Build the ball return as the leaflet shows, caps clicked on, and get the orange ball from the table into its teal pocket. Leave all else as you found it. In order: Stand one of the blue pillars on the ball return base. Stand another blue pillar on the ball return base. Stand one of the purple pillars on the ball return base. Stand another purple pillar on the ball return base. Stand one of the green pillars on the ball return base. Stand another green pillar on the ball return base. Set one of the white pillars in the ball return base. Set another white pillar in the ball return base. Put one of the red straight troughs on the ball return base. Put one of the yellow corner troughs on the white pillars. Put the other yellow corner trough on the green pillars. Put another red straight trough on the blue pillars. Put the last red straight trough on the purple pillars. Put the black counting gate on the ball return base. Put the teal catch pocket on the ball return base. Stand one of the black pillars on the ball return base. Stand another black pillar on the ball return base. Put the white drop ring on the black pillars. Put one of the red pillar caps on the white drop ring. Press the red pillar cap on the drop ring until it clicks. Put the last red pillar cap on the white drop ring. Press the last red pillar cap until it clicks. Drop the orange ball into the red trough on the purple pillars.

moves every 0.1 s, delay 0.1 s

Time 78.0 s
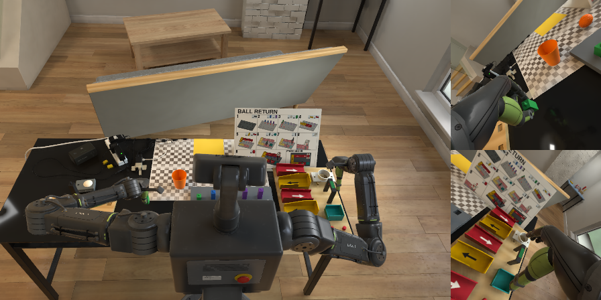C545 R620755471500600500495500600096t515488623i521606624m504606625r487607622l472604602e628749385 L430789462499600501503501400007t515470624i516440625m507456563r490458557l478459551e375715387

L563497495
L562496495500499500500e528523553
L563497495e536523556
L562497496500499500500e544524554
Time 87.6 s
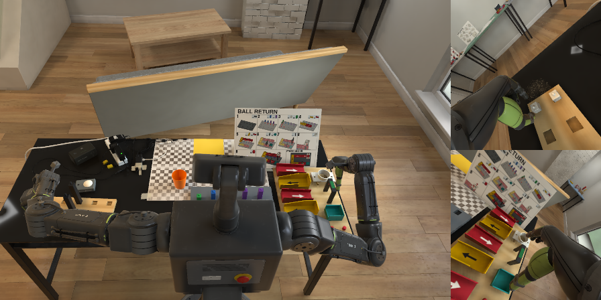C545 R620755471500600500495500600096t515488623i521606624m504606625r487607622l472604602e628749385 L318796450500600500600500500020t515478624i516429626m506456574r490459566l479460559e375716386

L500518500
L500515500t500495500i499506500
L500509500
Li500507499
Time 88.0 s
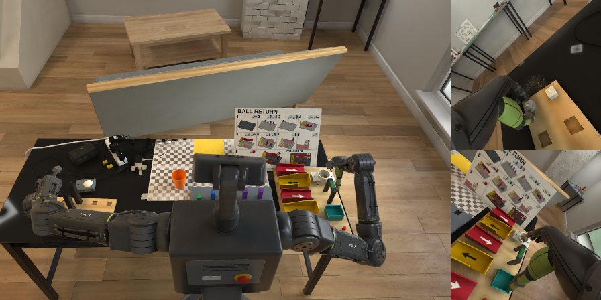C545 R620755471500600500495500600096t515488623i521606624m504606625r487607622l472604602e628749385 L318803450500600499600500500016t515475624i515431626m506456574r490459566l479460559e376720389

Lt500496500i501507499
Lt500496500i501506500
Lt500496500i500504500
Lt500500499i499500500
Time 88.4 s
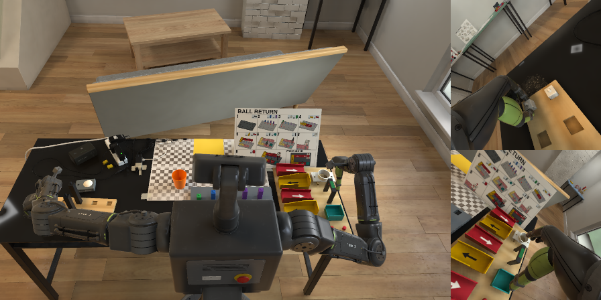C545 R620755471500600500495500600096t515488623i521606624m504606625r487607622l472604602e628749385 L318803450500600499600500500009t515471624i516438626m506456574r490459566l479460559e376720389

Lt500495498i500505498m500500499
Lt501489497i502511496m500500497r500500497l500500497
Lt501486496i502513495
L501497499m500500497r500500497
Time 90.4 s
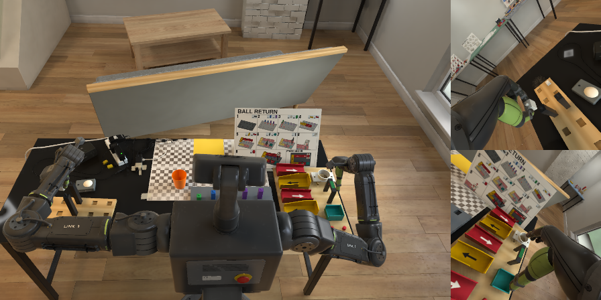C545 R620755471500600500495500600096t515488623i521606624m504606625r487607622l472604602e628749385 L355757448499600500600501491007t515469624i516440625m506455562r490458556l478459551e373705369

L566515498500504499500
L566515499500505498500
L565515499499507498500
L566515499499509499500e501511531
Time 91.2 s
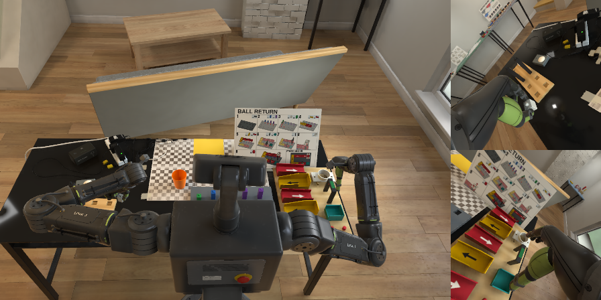C545 R620755471500600500495500600096t515488623i521606624m504606625r487607622l472604602e628749385 L410769446499600500595501468007t515469624i516440625m506455562r490458556l478459551e375712388

L563514498500518499500
L563513498500519500500e526523550
L563513498499521500500e531514553
L562512498499523500500e536508552
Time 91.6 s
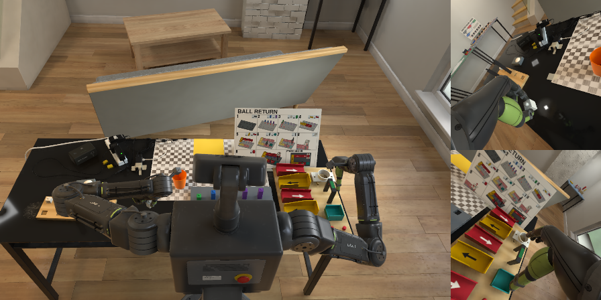C545 R620755471500600500495500600096t515488623i521606624m504606625r487607622l472604602e628749385 L437775445499600500583501444007t515469624i516440625m506455562r490458556l478459551e384722408

L563512498500525499500e541503550
L563513497500525499500e548492552
L562512498500525499500e555480551
L561512498500525500500t502488497r499499499e558482544
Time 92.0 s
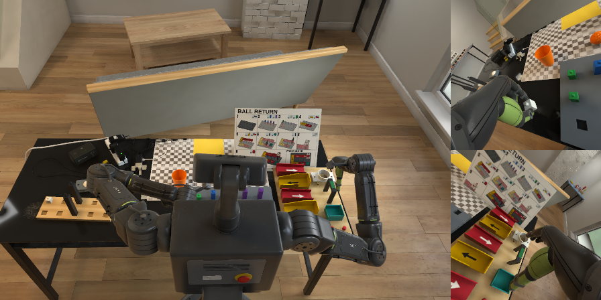C545 R620755471500600500495500600096t515488623i521606624m504606625r487607622l472604602e628749385 L465781444499600500557501418007t515469624i516440625m506455562r490458556l478459551e402723431

L561512498500525500500e557493533
L561513498500525499500e551502523
L556514497500523499500e545508515
L549516497500520499500e536514508
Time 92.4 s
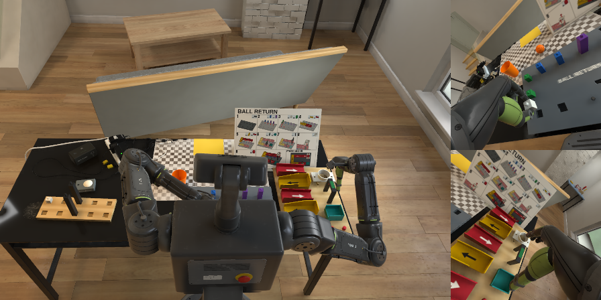C545 R620755471500600500495500600096t515488623i521606624m504606625r487607622l472604602e628749385 L492787443499600501523501403007t515469624i516440625m506455562r490457556l478458551e427719446

L531519498500513499500e522518501
L514520499500507499500
L504516499
L500508499
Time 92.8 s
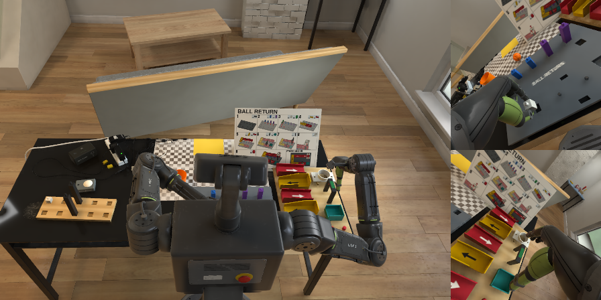C545 R620755471500600500495500600096t515488623i521606624m504606625r487607622l472604602e628748385 L504795442499600501506501400007t515469624i516440625m506455562r490457556l478458551e438725447

L499503499
hold
hold
hold
hold
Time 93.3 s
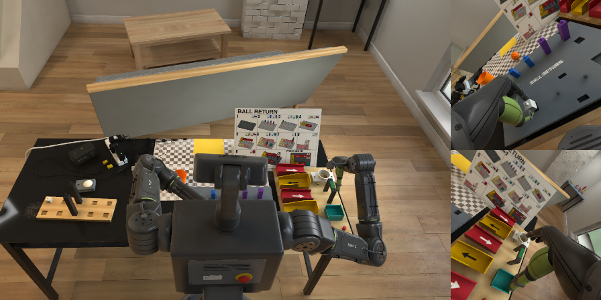C545 R620755471500600500495500600096t515488623i521606624m504606625r487607622l472604602e628748385 L504797442499600501506501400007t515469624i516440625m506455562r490457556l478458551e438727447

hold
L498499499
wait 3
L498502499501499500500
L497505499502499500500
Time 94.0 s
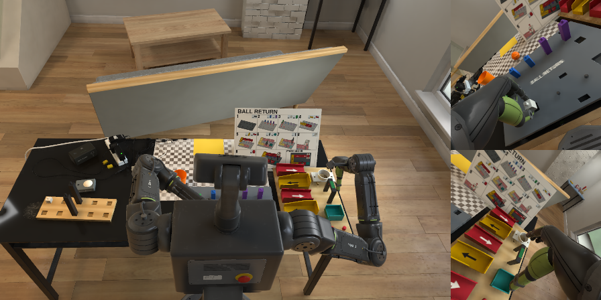C545 R620755471500600500495500600096t515488623i521606624m504606625r487607622l472604602e628749385 L503797442499600501506501400007t515469624i516440625m506455562r490457556l478458551e438727446

L498505499502499500500
L499504499
L499503499
L499503499
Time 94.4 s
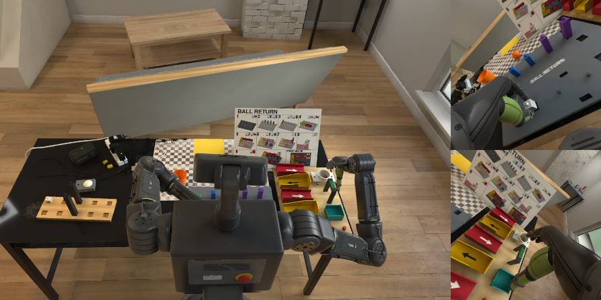C545 R620755471500600500495500600096t515488623i521606624m504606625r487607622l472604602e628749385 L503799443499600503508503400007t515469624i516440625m506455562r490457556l478458551e438729446

L499502499
L499502499
L499503499
L499503499
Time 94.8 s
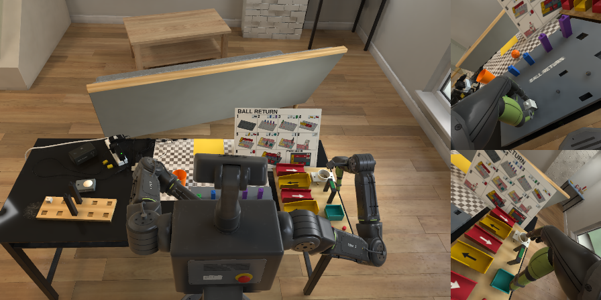C545 R620755471500600500495500600096t515488623i521606624m504606625r487607622l472604602e628748385 L503800442499600503508503400007t516470624i516440625m506455562r490457556l478458551e438730446

hold
hold
hold
L500504500500500502500
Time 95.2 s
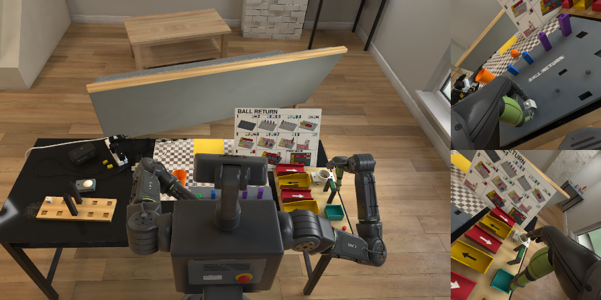C545 R620755471500600500495500600096t515488623i521606624m504606625r487607622l472604602e628748385 L503801442499600503508503400007t516470624i516440625m506455562r490457556l478458551e438731446

L500507500499500503500t501490498i501509497
L500505500t500497499i500503499
Lt500501500i500499500
Lt501504500i500497500
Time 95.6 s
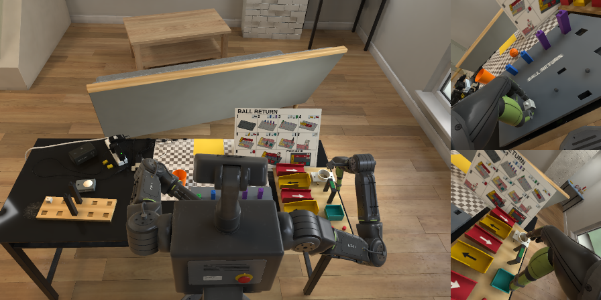C545 R620755471500600500495500600096t515488623i521606624m504606625r487607622l472604602e628748385 L503802443497600502507502400008t515470624i516439625m506455562r490457556l478458551e440731446

Lt501506500i500495500
Lt501508501i500490501m500501505r500502504l500500503
Lt500509501i499489501m500502507r500501503l500501503
Lt501510502i499488501m500502508r500502507l501502506
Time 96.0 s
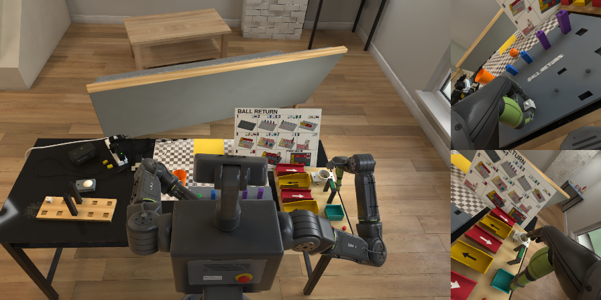C545 R620755471500600500495500600096t515488623i521606624m504606625r487607622l472604602e628749385 L503802443497600502508503400011t515472623i516435624m506455565r490458558l478459552e440731446

L498502498t500510502i498490501m500500506r500501504l500501504e504498501
L498492498t501510502i499492501m500500505l500500503
L497479498t500506501i499498500r500500504l501501503
L489467501500496500500t500493499i501505499l501501502
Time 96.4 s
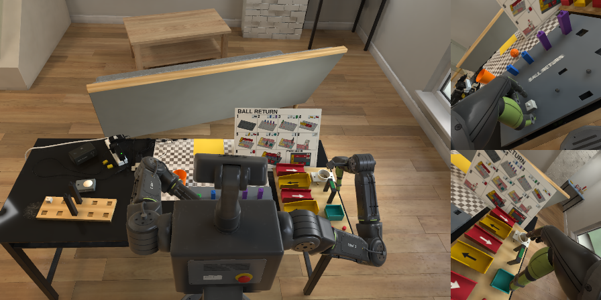C545 R620755471500600500495500600096t515488623i521606624m504606625r487607622l472604602e628749385 L503800443496600502508502400026t516482625i515424626m506457573r490460562l478460557e440730446

L476465502500490499500t500485497i501512498m500500498r500499500l501500500e479480501
L458473503500483498500t500496499i501502500m500500501r500500501l500500501
L443482505501478497500t500495499i500504500m500500499r500500499l500500499
L436487505501475497500t499506501i499498501m500500502r500500502l500500501e444492478
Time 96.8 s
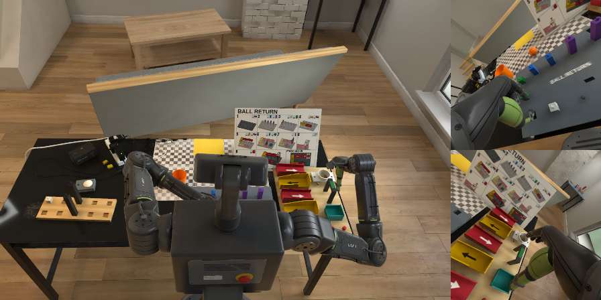C545 R620755471500600500495500600096t515488623i521606624m504606625r487607622l472604602e628749385 L490788444498600501526502403014t516472623i516430625m506457573r490459565l479461559e430723446

L435488505501475497500r500500501e445487473
L437487505501475497500e447487467
L436487505502475498500e448487461
L436488505502475498500e454486457
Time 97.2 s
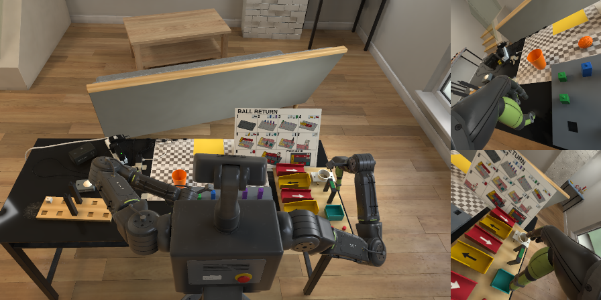C545 R620755471500600500495500600096t515488623i521606624m504606625r487607622l472604602e628749385 L462782448503600503559501420018t515477624i515429625m506457574r490460566l478461559e405718434

L436488505502475498500e456484453
L436488506503476498500
L437488506503478499500
L436488505502479499500
